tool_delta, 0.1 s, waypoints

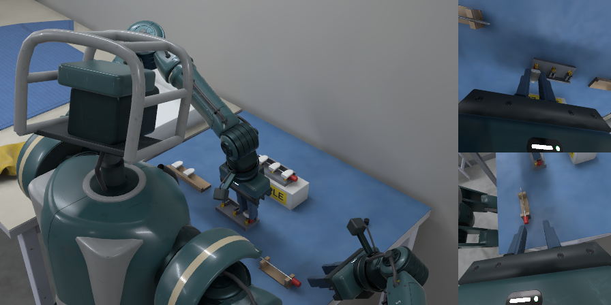R 195 845 767, -51 67 54, 72 -1 69, 34. L 58 853 965, 13 98 12, -69 0 73, 17. Base. Camera 903, 1 58 81, 100 -2 0

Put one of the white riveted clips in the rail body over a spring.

R500500500 L501504510500500499483
